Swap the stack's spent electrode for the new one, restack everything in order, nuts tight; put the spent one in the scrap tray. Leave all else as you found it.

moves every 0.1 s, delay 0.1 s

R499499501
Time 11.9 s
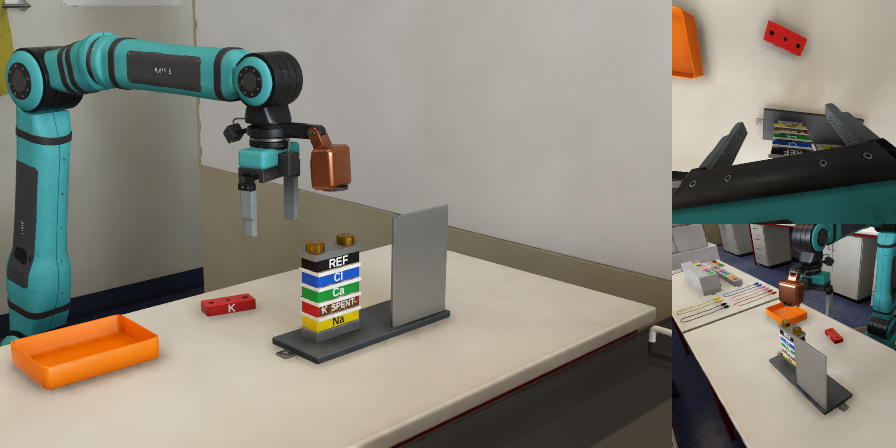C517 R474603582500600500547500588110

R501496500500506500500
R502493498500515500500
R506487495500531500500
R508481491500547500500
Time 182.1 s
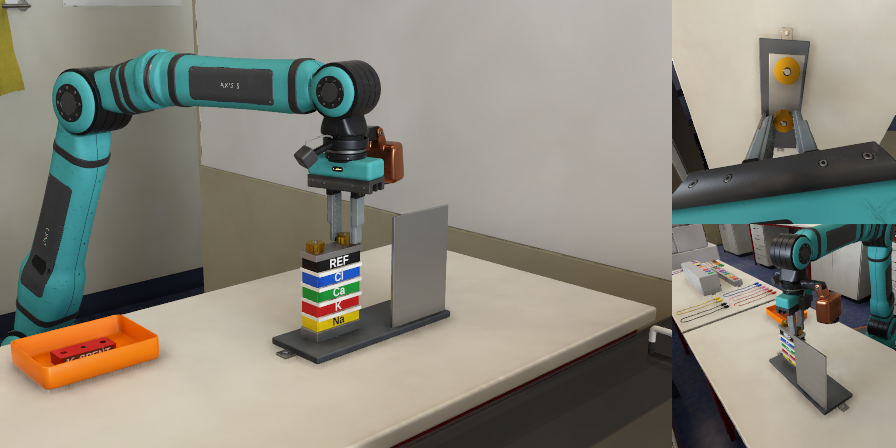C517 R504605572500600500421500561025

R499499501500573500500
R499499501500573500500
R499499501500573500500
R499499501500573500500
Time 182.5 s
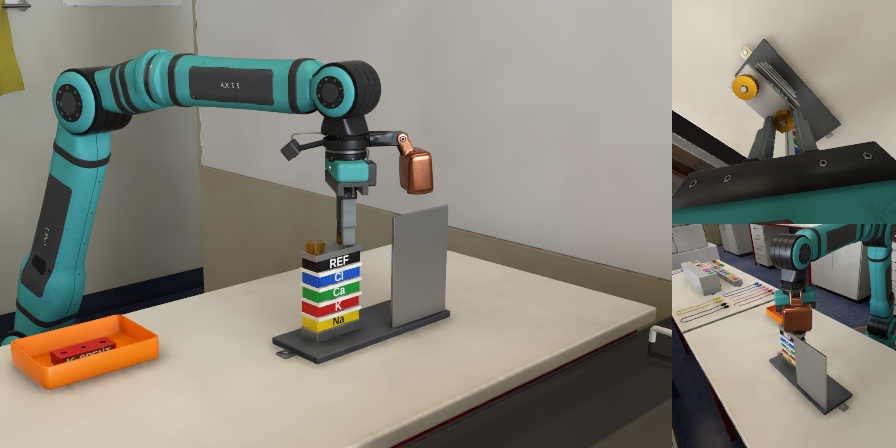C517 R504605571500600500492500600025

R499499501500573500500
R499499501500573500500
R499499501500573500500
R499499501500573500500
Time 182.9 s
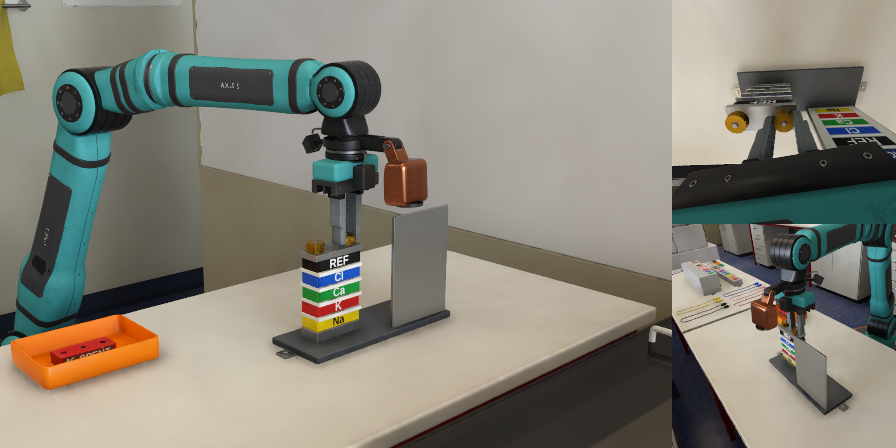C517 R504605571500600500569500573025

R499499501500573500500
R499499501500573500500
R499499501500573500500
R499499501500573500500
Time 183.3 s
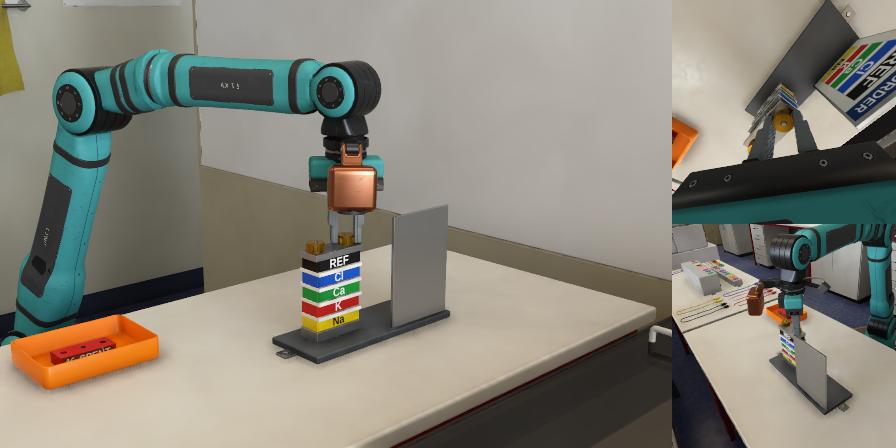C517 R504605571500600500600500498025

R499499501500573500500
R499499501500573500500
R500499501500573500500
R500499501500573500500
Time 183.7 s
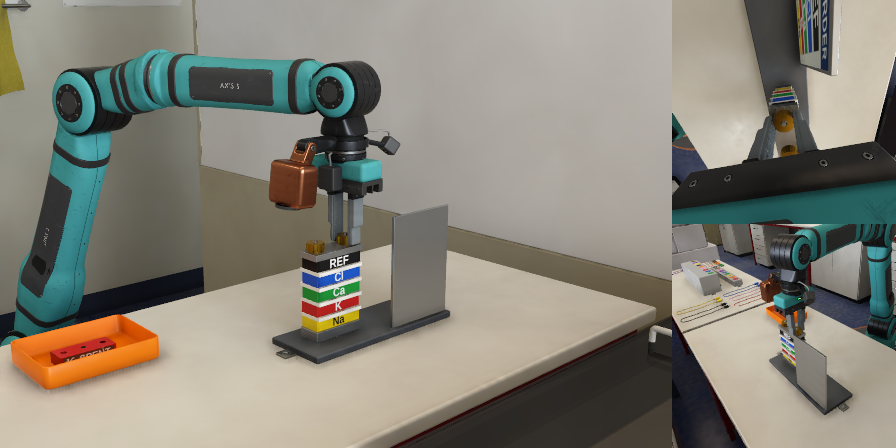C517 R504605571500600500565500424025

R500499501500573500500
R500499501500570500500
R500499501500550500500
R500499501500528500500
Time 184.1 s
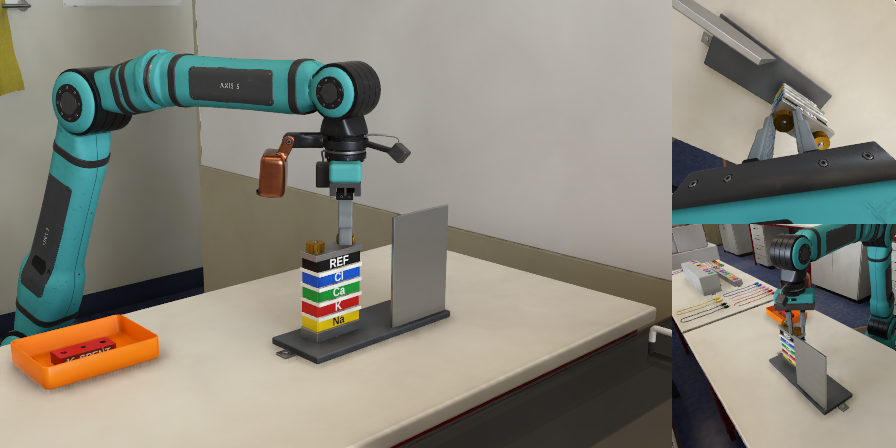C517 R504606571500600500488500401025

hold
hold
hold
hold
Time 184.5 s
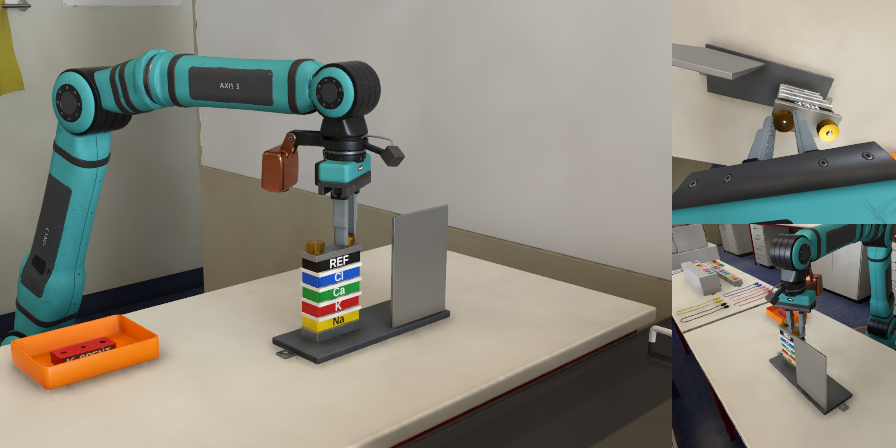C517 R504606572500600500464500407025

R500499501500476500511
R500499501500453500500
R500499501500434500500
R499498501500428500500
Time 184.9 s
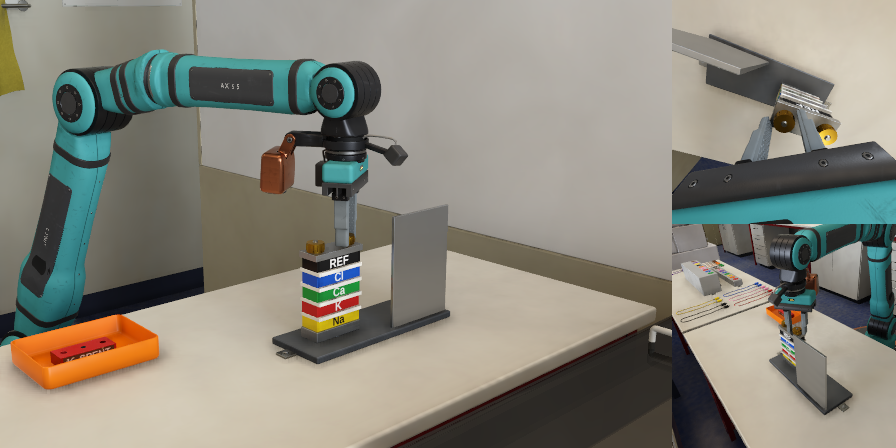C517 R504606572500600500484500401036

R499498501499427499500
R499499501499427499500
R499499501499427499500
R499499501500427500500
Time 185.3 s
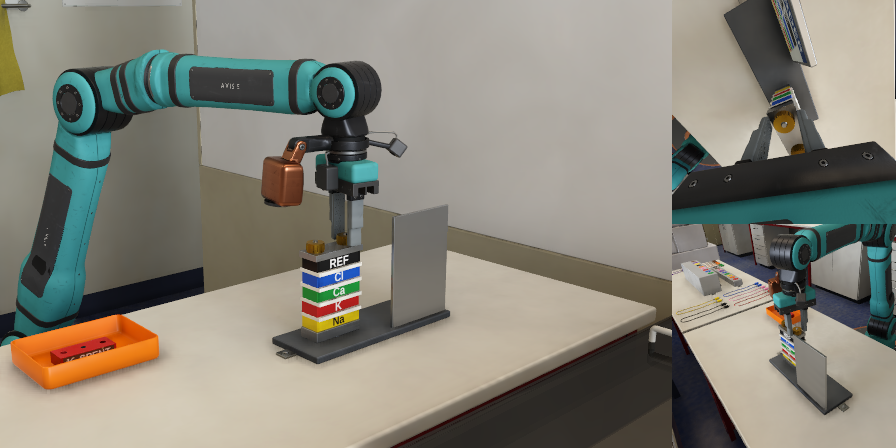C517 R504606572500600500561500421036

R499498500500427500500
R499499500500427500500
R499499500500427500500
R499499501500427499500
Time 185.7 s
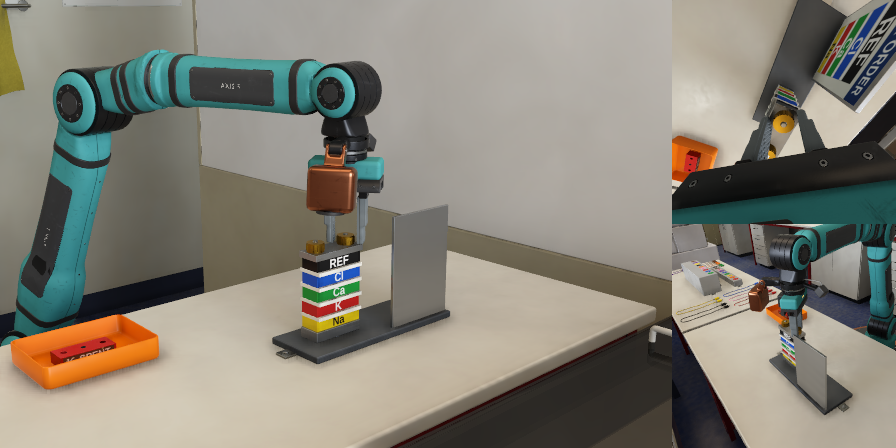C517 R504606571500600501600500492036

R499499501500427499500
R499498501500427499500
R499498501500427499500
R499498501500427500500
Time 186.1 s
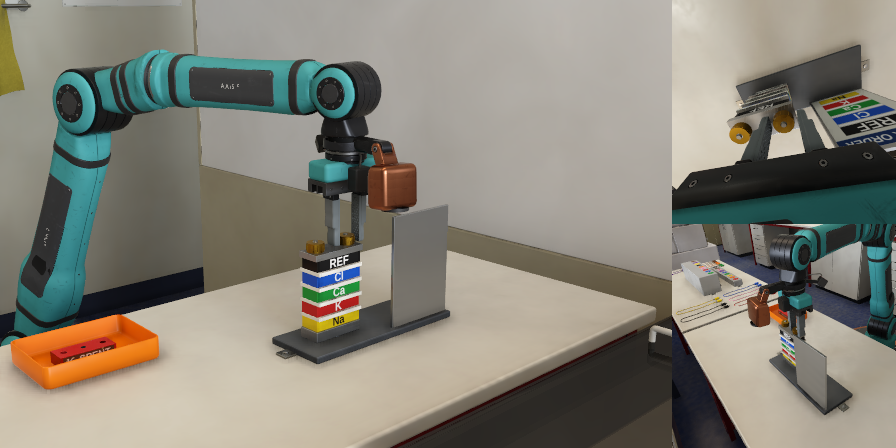C517 R504606572500600500573500569036

R499499501500427500500
R499499500500427500500
R499499500500427499500
R499498500500427499500
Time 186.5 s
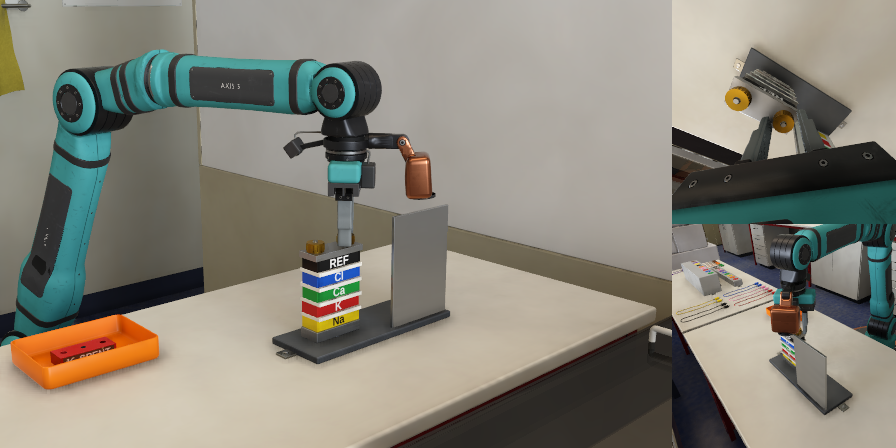C517 R504606572500600500498500600036

R499498501500427499500
R499498501500427500500
R500499501500428500500
R500499501500428500500
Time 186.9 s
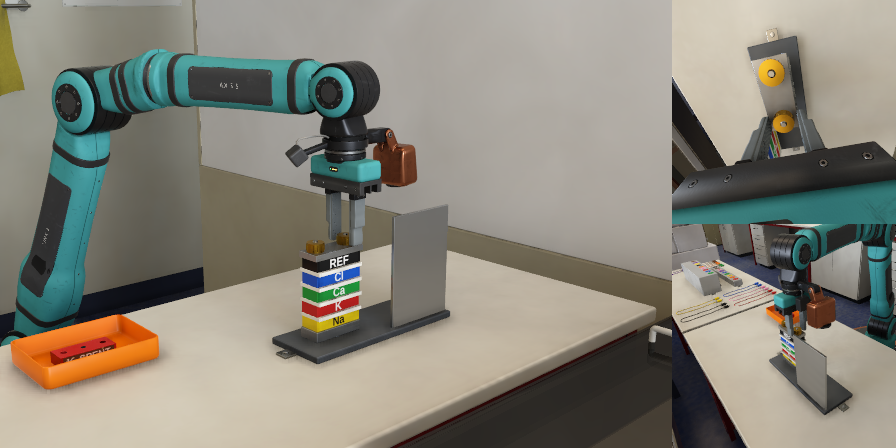C517 R504606572501600500424500565036

R500499501500427500500
R499499501500427500500
R499499500500427500500
R499499500500435500464
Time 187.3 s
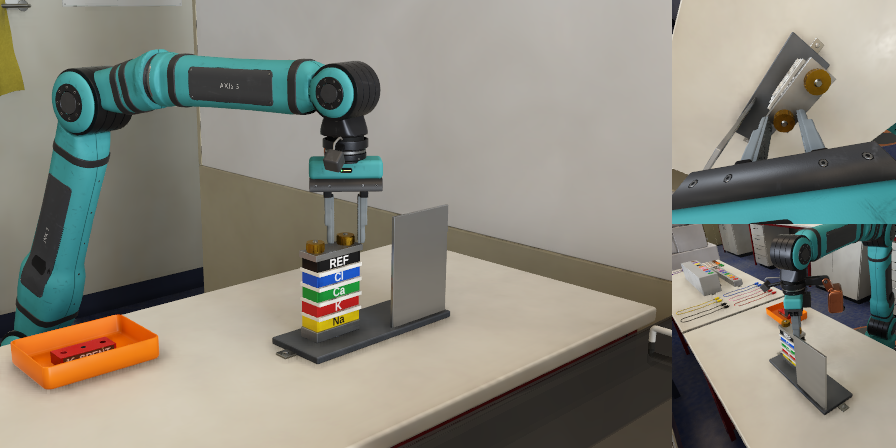C517 R504606572501600500401501488036

R499499500500473501500
R499498501500518501500
R499499501500554501500
R499499501499569500500
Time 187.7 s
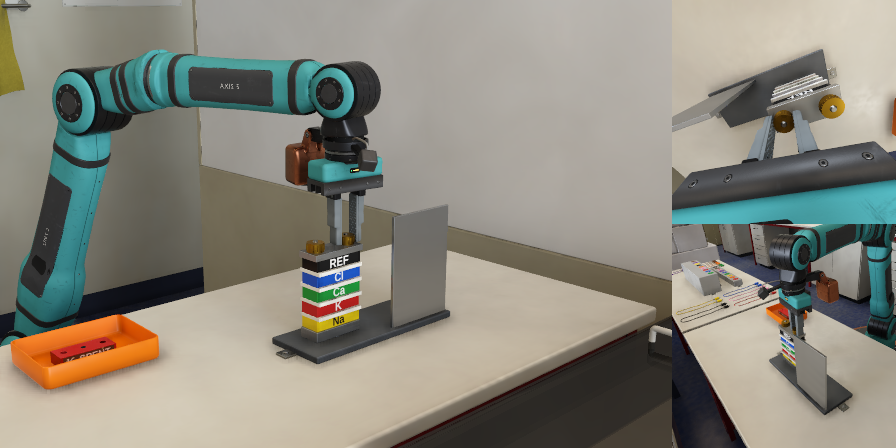C517 R504606571500600501415500448026

R499499501499573500500
R499499501500573500500
R499499501500573500500
R499499501500573500500
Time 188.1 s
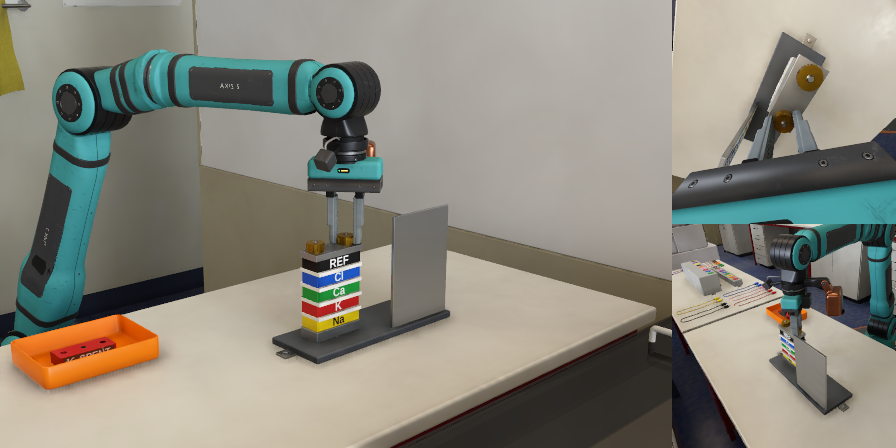C517 R504606571500600500403500525026

R499499501500573500500
R499499501500573500500
R499498501500573500500
R499498501500573500500
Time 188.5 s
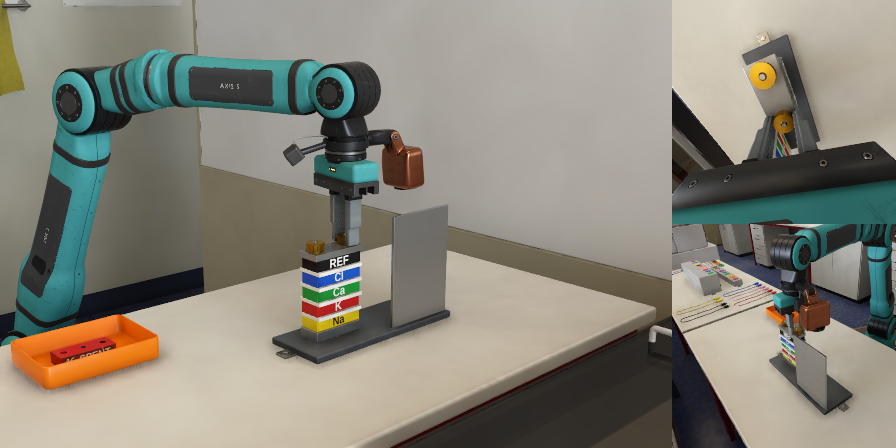C517 R504606571500600500453500588026

R499498501500573500500
R499498501500573500500
R499498501500574500500
R499498501500574500500
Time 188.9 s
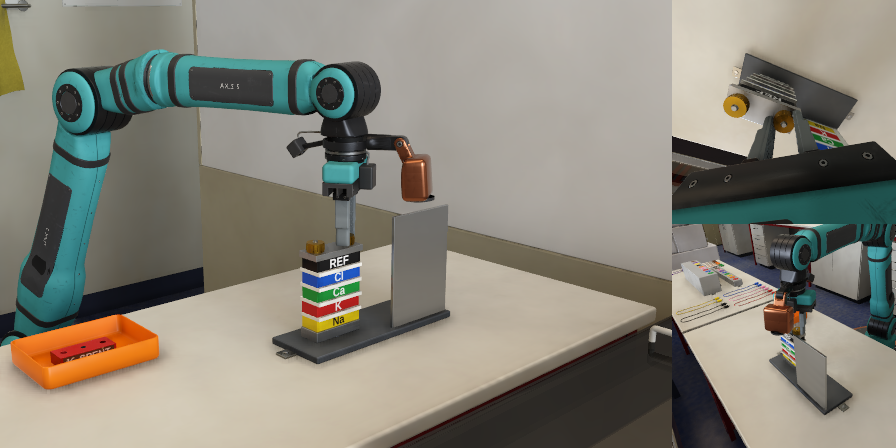C517 R504606571500600500533500594026

R499498501500574500500
R499498501500573500500
R499498501500573500500
R499498501500573500500
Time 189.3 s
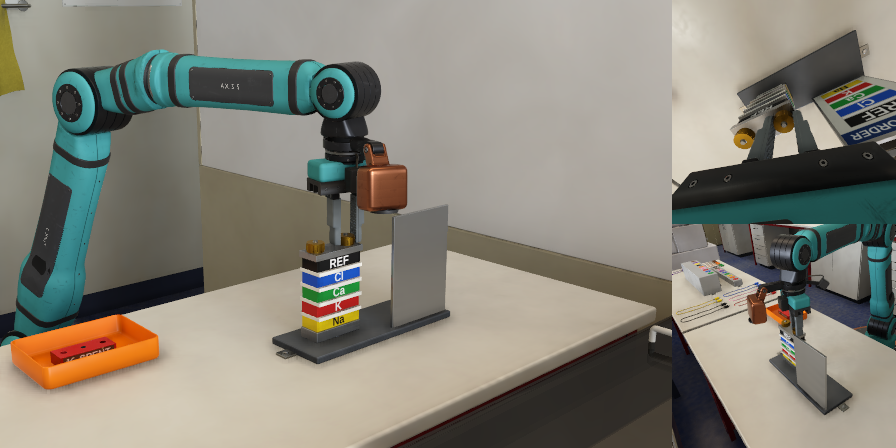C517 R504606571500600500592500538026

R499498501500574500500
R499498501500574500500
R499498501500574500500
R499498501500574500500
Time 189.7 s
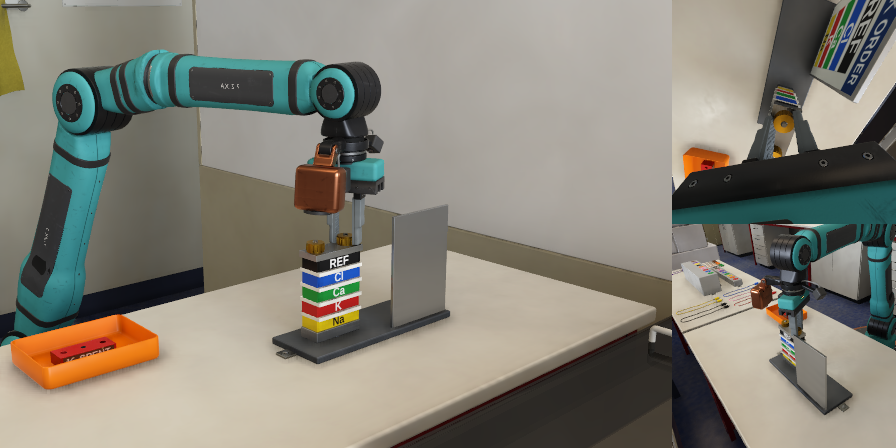C517 R504606571500600500591500458026

R499498501500574500500
R499498501500574500500
R499498501500574500500
R499498501501569500500
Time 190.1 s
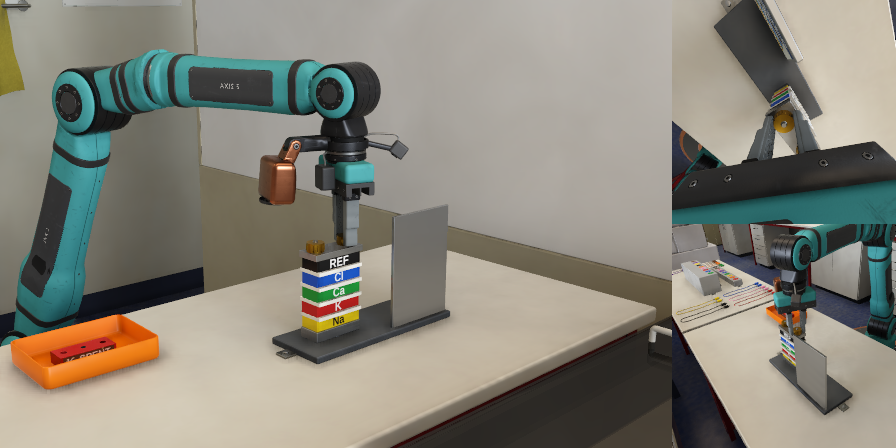C517 R504606571500600500529500404026

R499498501501551500500
R499498501501528500500
hold
R500499501500504500500
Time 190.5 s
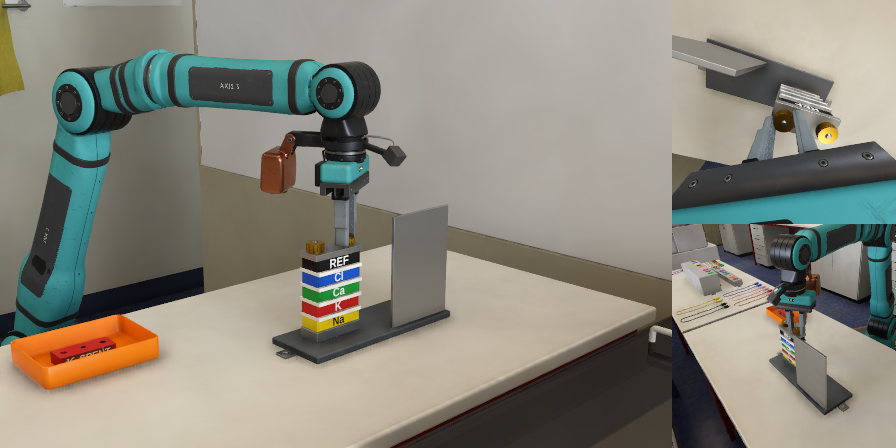C517 R504606572500600500468500405026

hold
hold
hold
R500499501500502500521
hold
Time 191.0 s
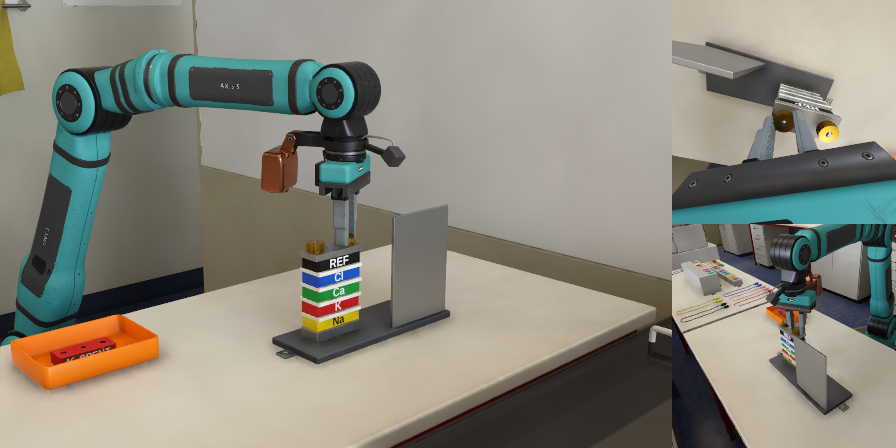C517 R504606571500600500466500406025

hold
hold
R499494501
R499486501
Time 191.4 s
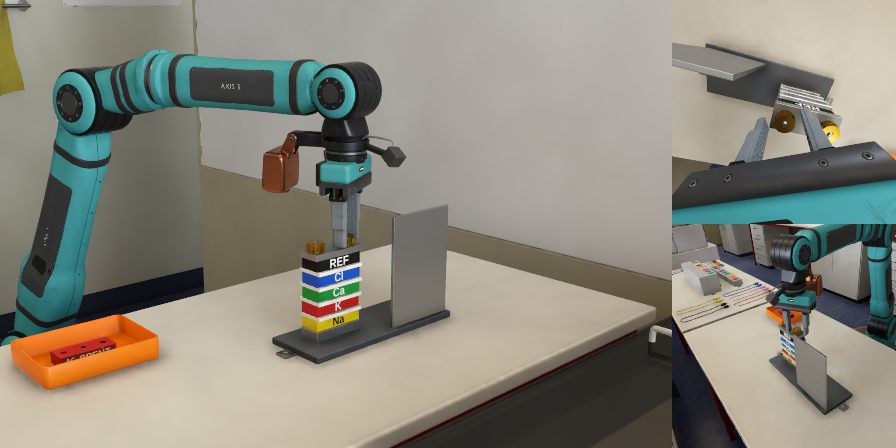C517 R504606572500600500465500406046

R496473503500499500500
R490459506500498500500
R478453514500496500500
R464455523500494499500
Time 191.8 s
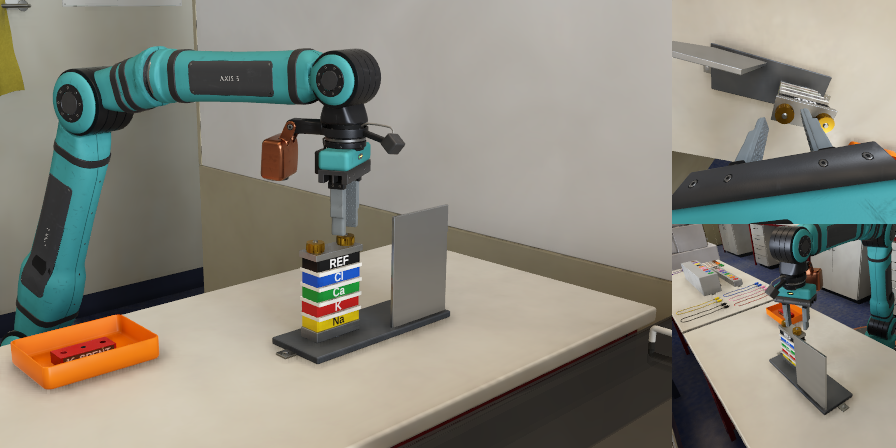C517 R503599572500600500466500406046

R454462530500492499508
R449467533500491500500
R454474529500492500540
R465480523500493501540
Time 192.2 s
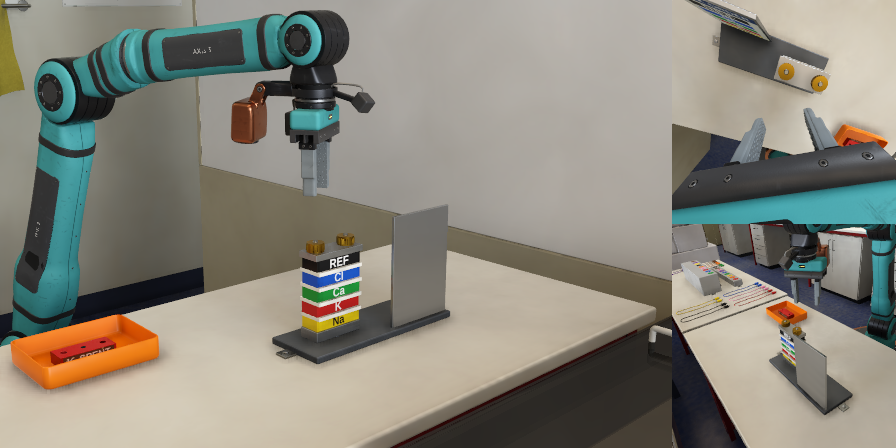C517 R490586580501600500473500404054

R477488515500496500535
hold
R495497503
hold
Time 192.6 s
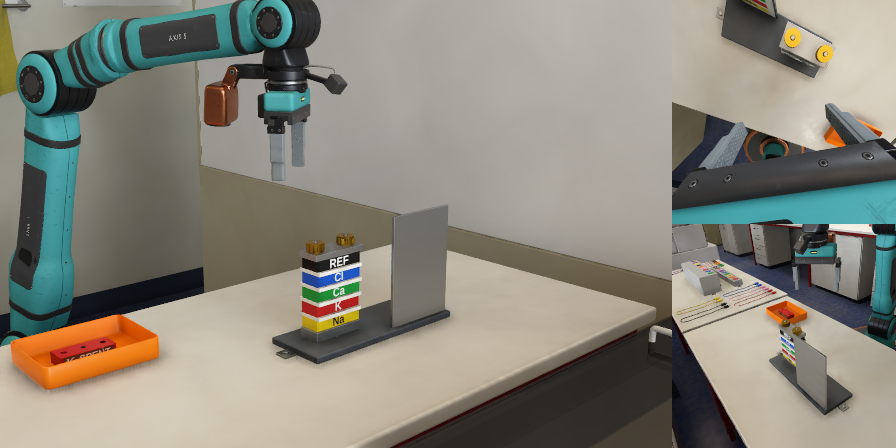C517 R481581586500600500479500402110

hold
hold
hold
hold
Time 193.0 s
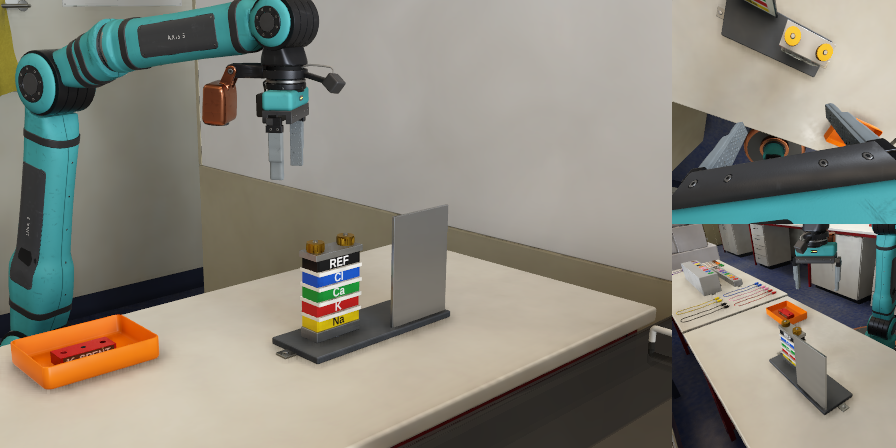C517 R481581586500600500479500402110

hold
hold
hold
hold
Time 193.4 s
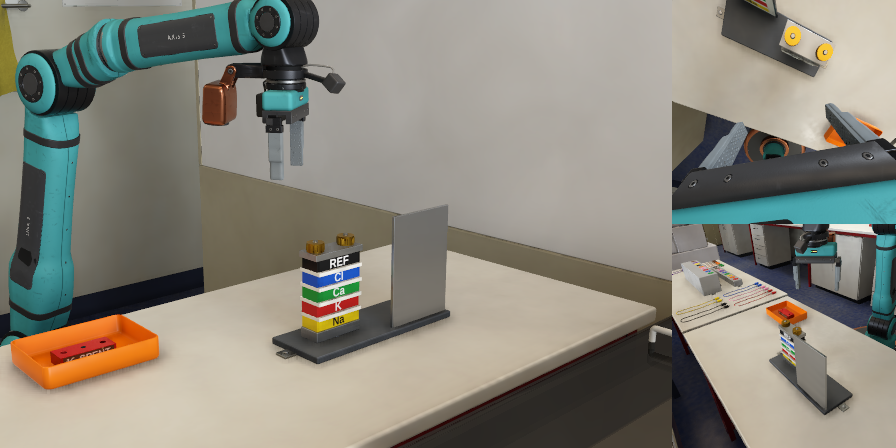C517 R481581586500600500479500402110

done
